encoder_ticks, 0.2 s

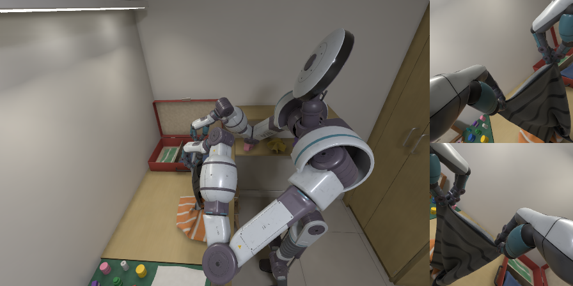R joints 32 39 -8 141 38 -97 28, 538 -217 418, 25 5 -97, 94 20 26, 0, tips 20 49 153, 33 63 155, 7 57 152. L joints 60 28 -51 136 25 -104 56, 537 -15 418, 25 -6 -97, -94 23 -26, 0, tips 21 -48 154, 26 -67 155, 5 -62 155. Torso joints 569. Base. Camera 326 744 1056, 9 -82 -56, -100 -8 -6
2408,2486,1953,3649,2476,946,2368,0,20,49,153,33,63,155,7,57,152,2725,2368,1464,3599,2336,866,2685,0,21,-48,154,26,-67,155,5,-62,155,569,0,0,2048

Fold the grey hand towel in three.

2378,2482,1947,3619,2445,1005,2346,0,25,77,142,28,42,146,7,54,150,2709,2383,1442,3572,2301,924,2681,0,25,-77,142,29,-47,146,6,-53,150,568,0,0,2048
